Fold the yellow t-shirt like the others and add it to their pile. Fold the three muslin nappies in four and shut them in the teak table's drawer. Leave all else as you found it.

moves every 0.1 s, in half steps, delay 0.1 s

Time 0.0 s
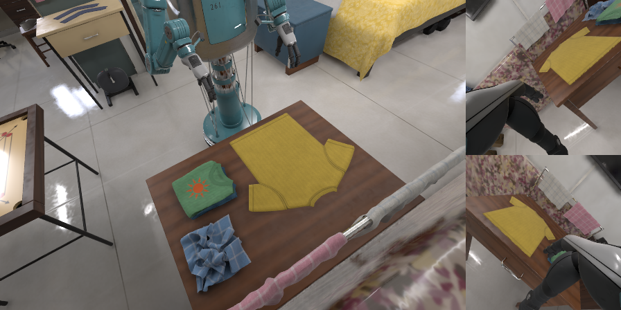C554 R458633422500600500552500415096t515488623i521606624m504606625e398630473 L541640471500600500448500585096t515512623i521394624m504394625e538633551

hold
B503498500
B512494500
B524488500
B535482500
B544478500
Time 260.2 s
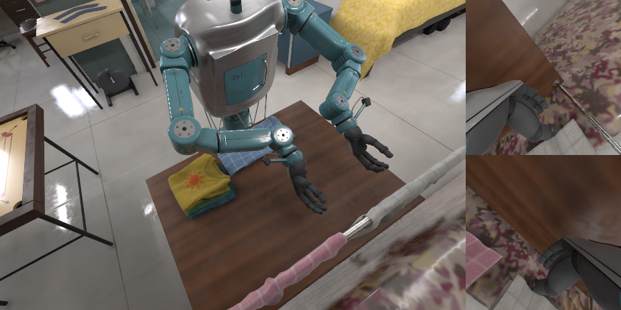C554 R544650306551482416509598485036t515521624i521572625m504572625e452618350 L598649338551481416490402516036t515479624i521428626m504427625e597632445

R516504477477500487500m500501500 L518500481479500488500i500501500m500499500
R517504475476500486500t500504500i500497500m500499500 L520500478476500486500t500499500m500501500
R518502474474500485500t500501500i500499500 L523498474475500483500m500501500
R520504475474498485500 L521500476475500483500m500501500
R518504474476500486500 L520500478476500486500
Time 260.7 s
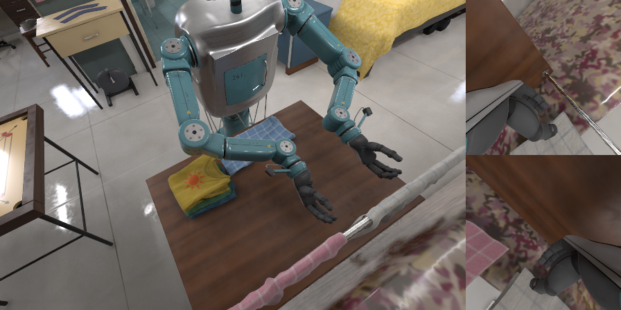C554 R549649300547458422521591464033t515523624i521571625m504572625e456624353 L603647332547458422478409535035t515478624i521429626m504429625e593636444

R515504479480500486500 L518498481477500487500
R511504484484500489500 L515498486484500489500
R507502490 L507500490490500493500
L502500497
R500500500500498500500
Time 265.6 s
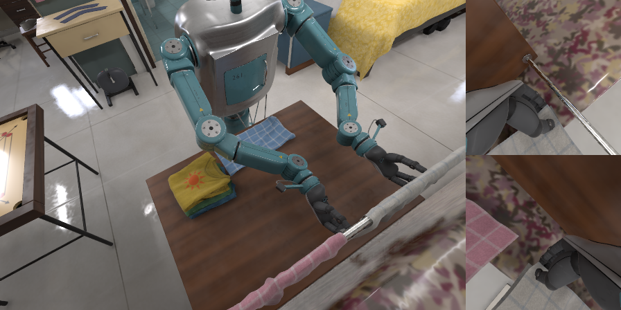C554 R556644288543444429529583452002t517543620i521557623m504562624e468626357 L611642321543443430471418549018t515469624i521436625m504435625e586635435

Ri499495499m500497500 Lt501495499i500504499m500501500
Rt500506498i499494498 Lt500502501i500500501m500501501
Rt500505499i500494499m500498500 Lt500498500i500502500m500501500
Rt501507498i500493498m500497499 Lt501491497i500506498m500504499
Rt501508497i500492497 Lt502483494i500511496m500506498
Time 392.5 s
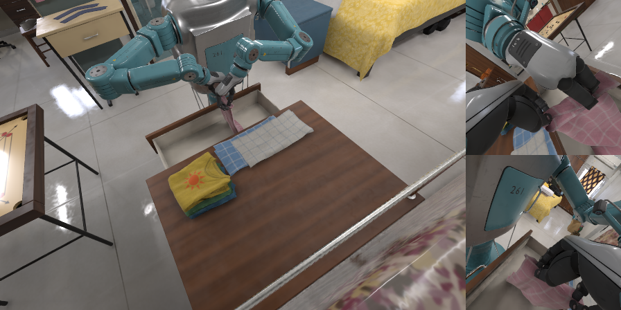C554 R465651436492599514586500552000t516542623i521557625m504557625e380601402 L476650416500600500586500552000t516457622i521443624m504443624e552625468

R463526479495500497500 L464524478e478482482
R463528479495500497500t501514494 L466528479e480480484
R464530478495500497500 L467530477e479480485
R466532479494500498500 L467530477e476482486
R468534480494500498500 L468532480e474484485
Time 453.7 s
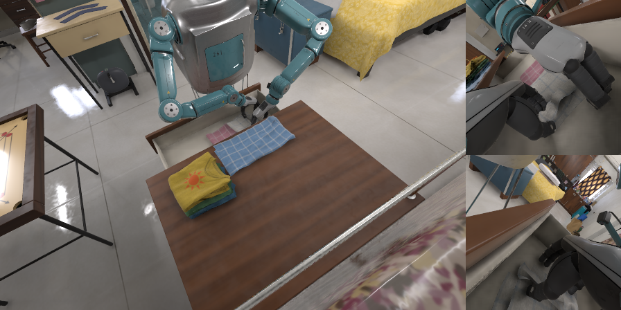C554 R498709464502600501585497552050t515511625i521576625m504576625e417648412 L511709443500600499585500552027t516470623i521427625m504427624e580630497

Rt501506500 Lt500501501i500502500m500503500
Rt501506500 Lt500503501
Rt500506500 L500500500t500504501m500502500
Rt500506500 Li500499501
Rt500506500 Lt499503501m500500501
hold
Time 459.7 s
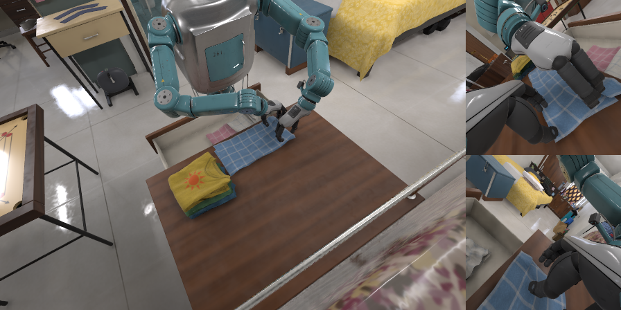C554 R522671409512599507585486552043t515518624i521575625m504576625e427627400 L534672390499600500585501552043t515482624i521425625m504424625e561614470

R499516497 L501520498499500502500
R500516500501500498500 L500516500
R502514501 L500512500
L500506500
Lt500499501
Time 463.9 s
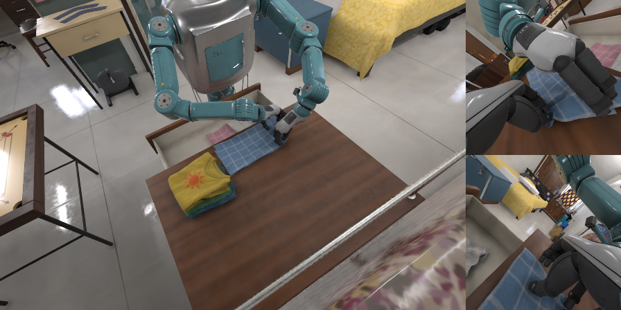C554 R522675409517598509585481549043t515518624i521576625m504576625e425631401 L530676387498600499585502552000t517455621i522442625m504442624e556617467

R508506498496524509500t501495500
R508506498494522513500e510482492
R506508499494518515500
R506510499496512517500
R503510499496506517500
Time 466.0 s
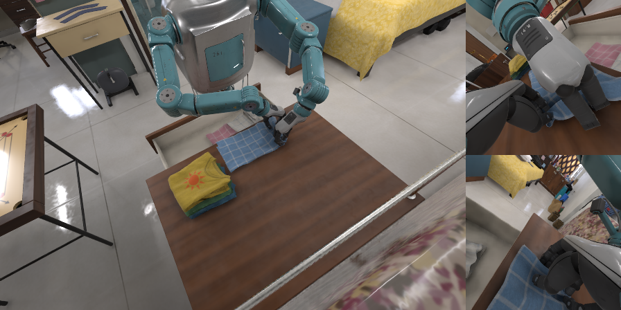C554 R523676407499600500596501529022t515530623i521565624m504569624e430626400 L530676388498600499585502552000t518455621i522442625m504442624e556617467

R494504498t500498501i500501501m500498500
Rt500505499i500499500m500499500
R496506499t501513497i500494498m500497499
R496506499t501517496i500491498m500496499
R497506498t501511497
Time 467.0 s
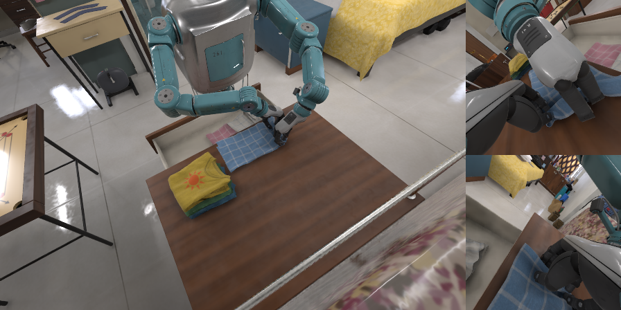C554 R521676407499600500596501529011t516537622i521561624m504565624e428626399 L530676387498600499585502552000t518455621i522442625m504442624e556617467

Rt499497501
Ri500502501
Rt500497501i500502501
hold
Rt500497501m500500501
R498504499
Rt500506499i500497500m500499500
R497506498t501514496i500492498m500496499
Rt501516494i500490497m500495498
Rt502517493i499488496m500493498
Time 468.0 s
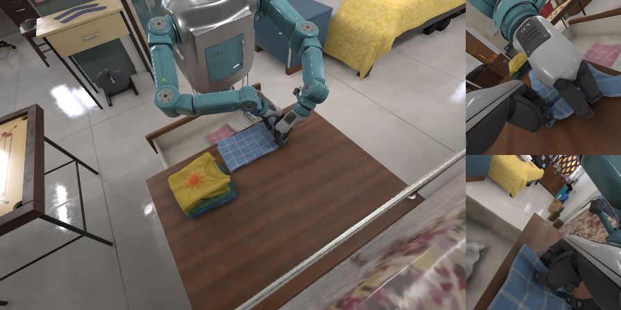C554 R521676407499600500596501529007t516539623i521560624m504564625e428626399 L530676387498600499585502552000t518455621i522442625m504442624e556617467

Rt502513495i499490497 Li498514494
R497502501t502515494i499489496
R496504499t502516493i500488495m500495498
Rt502517493i500487495m501494498
R498504499
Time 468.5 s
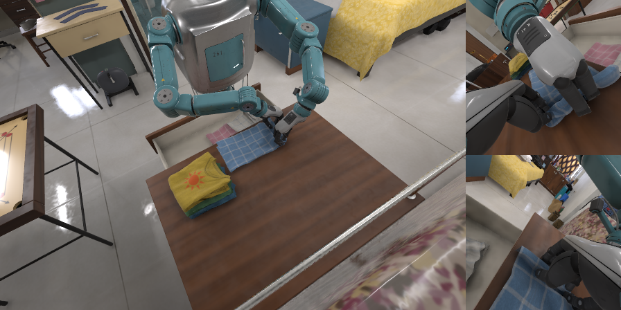C554 R521676407499600499596501529000t515544622i521558624m504560624e428626399 L530676388498600499585502552000t517455621i522442625m504442624e556617467

hold
Rt502517492i499486494m500493497
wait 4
R496496499500496500500 L497496498
R492488497500492500500 L493486495501500498500e497484493
R489478495500488500500 L490476493t501483492
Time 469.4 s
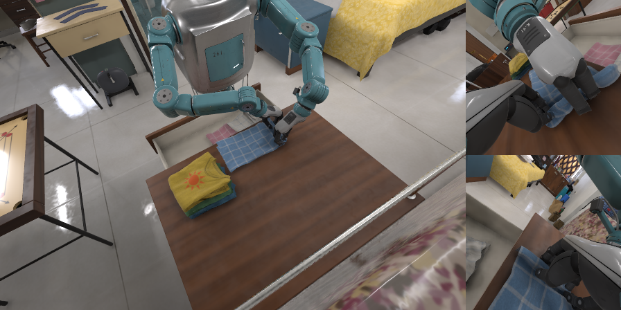C554 R520676406499600499595502531000t516544622i522558624m504560624e427626399 L530676387498600499585502552000t517455621i522442625m504442624e556617467

R486470495500486500500 L488470492
R486468495501484498500 L488470492
R485468494501482498500 L490468490
R485468494501484498500 L490468490501500498500
R487468494501484498500 L488470492
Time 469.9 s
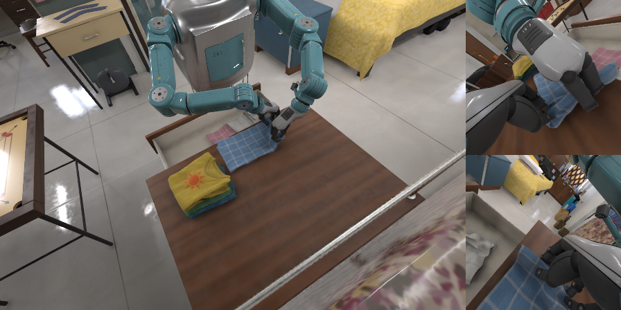C554 R516668405500600499590501544000t516544622i522558624m504560624e425622398 L527668385499600500585501552000t517455621i522442625m504442624e555612465

R489474495500486500500 L490474493
R491480496502490501500 L493480495
R496488499502494501500 L497488498
hold
hold
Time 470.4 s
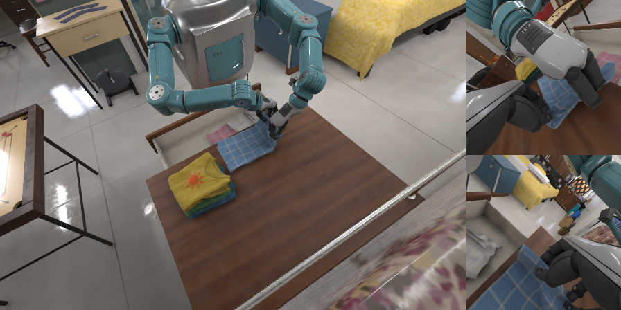C554 R514663404500600500585500552000t516544622i522558624m504560624e425620397 L525662384500600500585500552000t517455621i522442625m504442624e554609464

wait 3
L503502499
R503502502 L504500501 B499498500
R505500503 L506500502 B499497500
R507500505 L508500503 B499496500
R509500504 L509500504 B499495500
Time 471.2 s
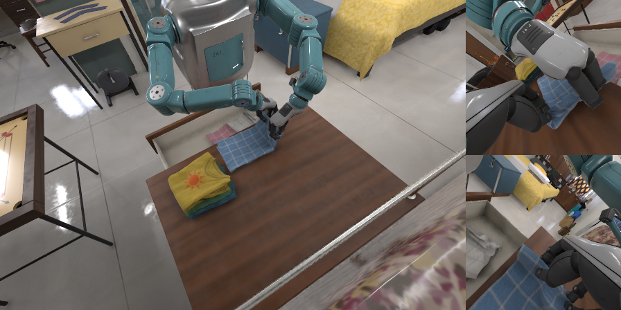C554 R514663404500600500585500552000t516544622i522558624m504560624e425620397 L525662384500600500585500552000t517455621i522442625m504442624e553609464

R514500505 L513500506 B499493500
R514500505 L514500505 B499492500
R517500507e514494500 L517502507 B499492500
R519500508e514494500 L519502508 B498491500
R520500509e518496502 L522500508 B498490500
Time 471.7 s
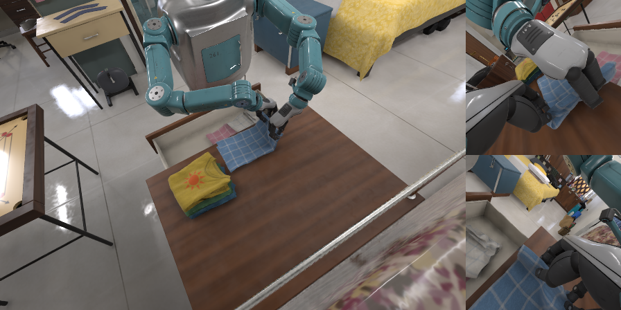C554 R514663404500600500585500552000t516544622i522558624m504560624e425620396 L525663384500600500585500552000t517455621i522442625m504442624e553609464

R520500509 L522498508 B498489500
R525500510 L523500509 B498488500
R526500511 L526502511 B498487500
R525500513 L526500511 B498486500
R528500512 L526500511e516492511 B498485500
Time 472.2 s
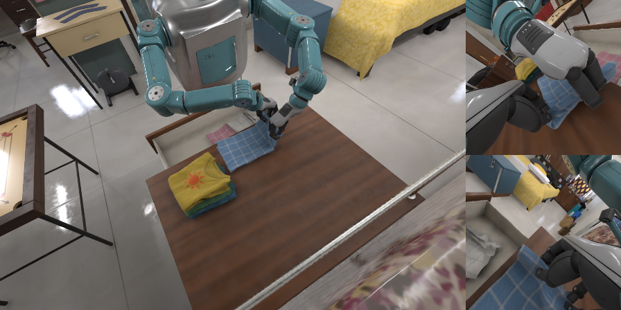C554 R514663404500600500585500552000t516544622i522558624m504560624e424619394 L525663384500600500585500552000t517455621i522442625m504442624e551609464

R528500512 L528500512 B498485500
R530498513 L533498513 B497485500
R531500514 L531500514 B497485500
R531500514 L531500514 B497484500
R531500514 L531502512 B497483500
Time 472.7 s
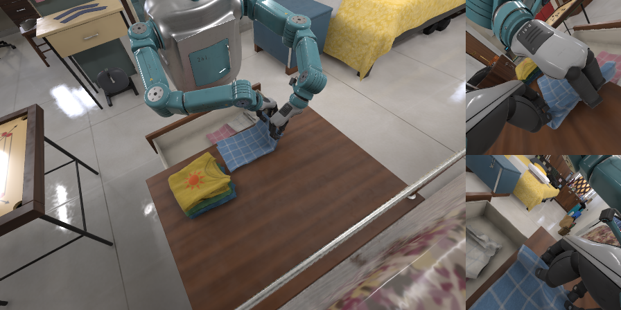C554 R514663404500600500585500552000t516544622i522558624m504560624e424619394 L525662384500600500585500552000t517455621i522442625m504442624e547608464

R531500514 L533502513 B497483500
R531500514 L531500514 B498484500
R533500513 L534500514 B498484500
R533500513 L533500513 B497484500
R531498514 L531500512 B497483500
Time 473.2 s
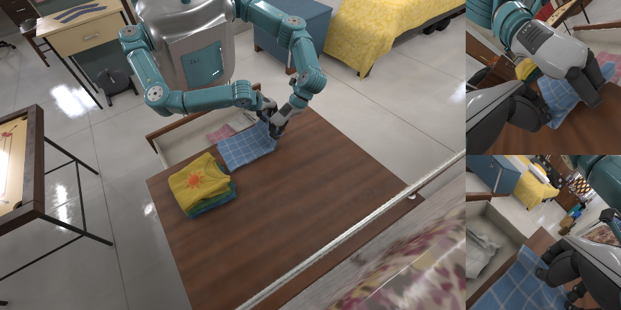C554 R514663404499600500585500552000t516544622i522558624m504560624e424618394 L525663384500600500585500552000t517455621i522442625m504442624e542609464

R531498514 L531500514 B497484500
R531500512 L531500512 B498484500
R530500513 L530500513 B498485500
R528500512 L528500512 B497485500
R528500512 L528500512 B497486500
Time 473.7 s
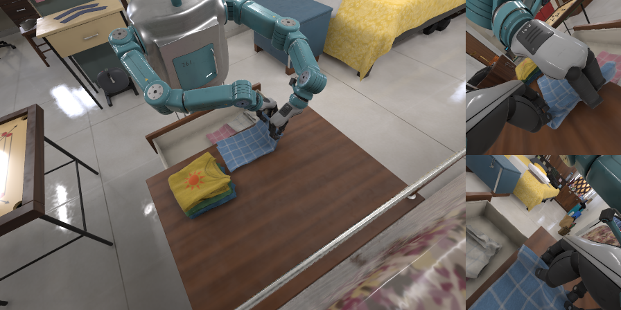C554 R514663404500600500585500552000t516544622i522558624m504560624e424617395 L525663384500600500585500552000t517455621i522442625m504442624e537609463

R526500511 L526500511 B498487500
R525500510 L525502510 B498487500
R524500511 L523502509 B498488500
R521498512 L520498509 B498489500
R520500509 L520500509 B498490500
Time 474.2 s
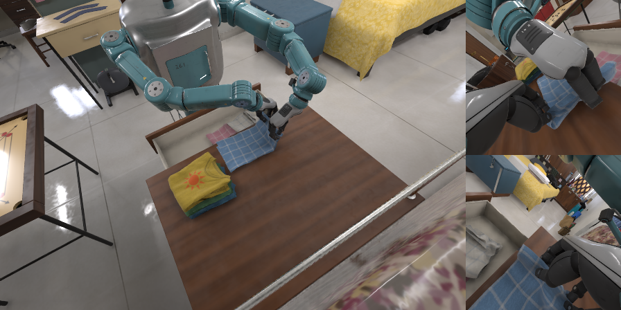C554 R514663404500600500585500552000t516544622i522558624m504560624e425616398 L525663384500600500585500552000t517455621i522442625m504442624e531609462

R519502508 L520500506 B499491500
R517500507 L515500506 B499492500
R515500506 L514500505 B499492500
R511500505 L513500506 B499493500
R509498504 L509500504 B499495500
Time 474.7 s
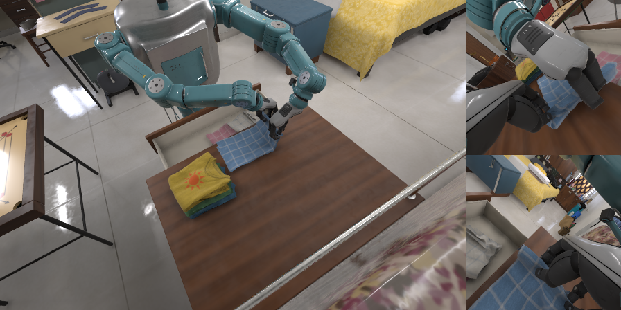C554 R514663404500600500585500552000t516544622i522558624m504560624e425615401 L525663384500600500585500552000t517455621i522442625m504442624e527609461

R508500503 L508502503 B499497500
R505500503 L506500502 B499498500
R503500502
hold
hold
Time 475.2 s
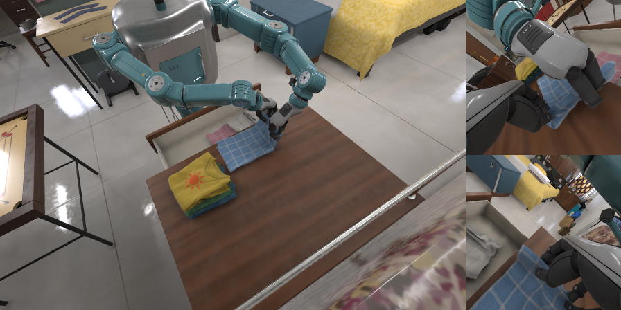C554 R514663404500600500585500552000t516544622i522558624m504560624e425614402 L525662384500600500585500552000t517455621i522442625m504442624e526609460

hold
L500500500
hold
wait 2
R493488495 L493490495
R487478491e483484476 L487478491
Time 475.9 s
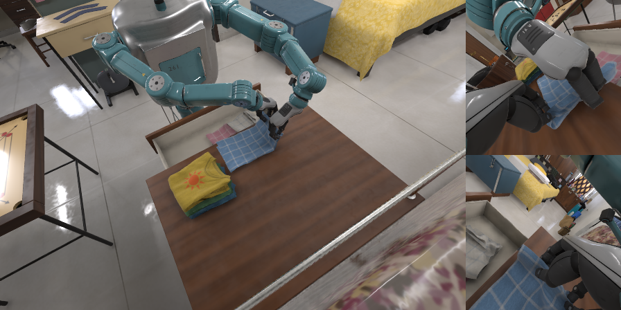C554 R514663404500600500585500552000t516544622i522558624m504560624e425614402 L525662384500600500585500552000t517455621i522442625m504442624e526609460

R482470490e478474468 L482470488
R481470489e478472468 L481468489
R479468488e477472470 L479468488
R477464487e476470471 L477466487
R477460487e477472474 L476462486
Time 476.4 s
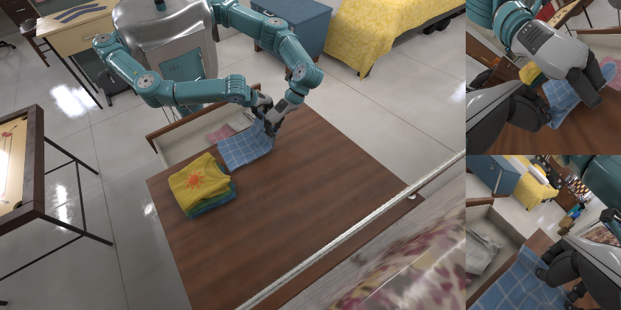C554 R509655401500600500585500552000t516544622i522558624m504560624e420608395 L520654381500600500585500552000t517455621i522442625m504442624e526606459

R475460487e475476476 L476460486
R473458486 L474458485
R471454485 L473456483
R471454485 L473454483
R471452485 L473452483
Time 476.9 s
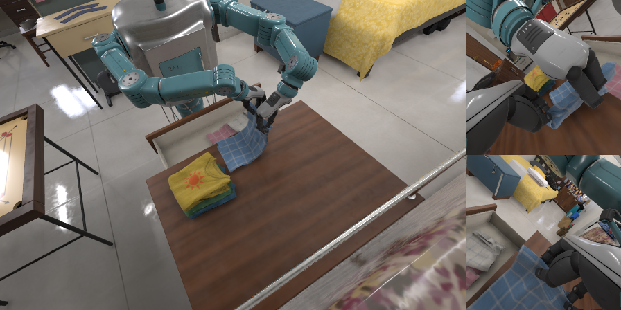C554 R502644398500600500585500552000t516544622i522558624m504560624e413602389 L513643378500600500586500552000t517455621i522442625m504442624e523600456

R469450486 L468450483
R466446486 L464448485
R462446488 L460446487
R458442490 L458444490
R453442494e460466480 L456442494
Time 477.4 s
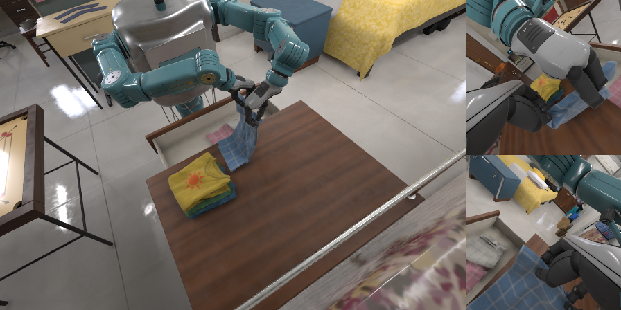C554 R493630394500600500585500552000t516544622i522558624m504560624e405596383 L504630374500600500585500552000t517455621i522442625m504442624e519594453

R452442499e459472482 L453442497
R452444503e463480484 L453444501e494466501
R454446507 L454446507
R458448512 L459450513
R462452520 L462454520
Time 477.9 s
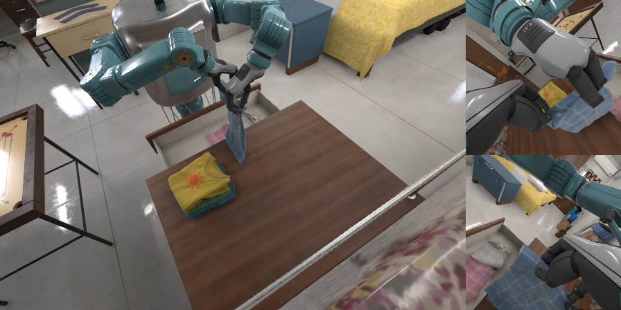C554 R481615395500600500586500552000t516544622i522558624m504560624e395589379 L491615375500600500585500552000t517455621i522442625m504442624e517586452

R461456529 L462458530
R458458539 L458460539
R456462550 L456462550
R455468554e469476496 L455470554e526480533
R457482558 L457484558
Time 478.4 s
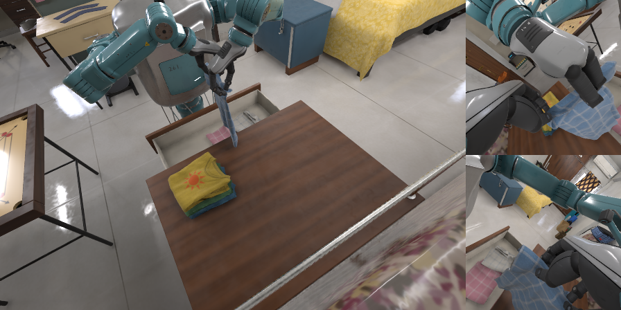C554 R470604405500600500586500552000t516544622i522558624m504560624e387584377 L481604385500600500585500552000t517455621i522442625m504442624e521581457

R459494559 L459496559
R460508562 L460508562
R460516562 L461516563
R463520557 L466522557
R470524547e485498497 L473526547e517504524
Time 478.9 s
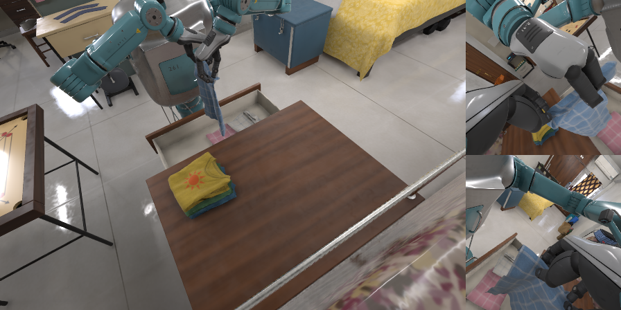C554 R459605421500600500586500552000t516544622i522558624m504560624e380582377 L470605401500600500585500552000t517455621i522442625m504442624e529580466

R480528532 L480530532
R488530521 L486532520
R491536513 L493538510
R493542510 L494542508
R494546508 L495546507
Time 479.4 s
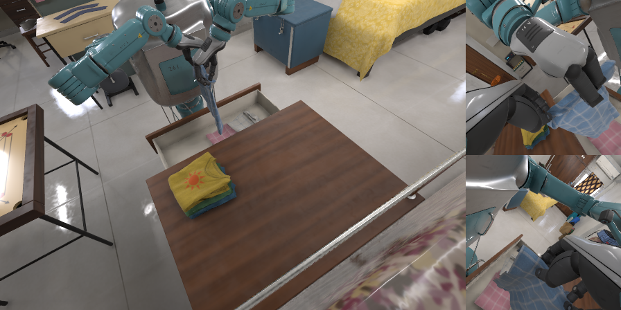C554 R455613428500600500586500552000t516544622i522558624m504560624e378583376 L466613408500600500585500552000t517455621i522442625m504442624e533583470

R497548508 L495548507
R497548505 L497552505
R498550503 L498552503
R499550502 L499550502e505518503
R499550502e498522499 L501548503
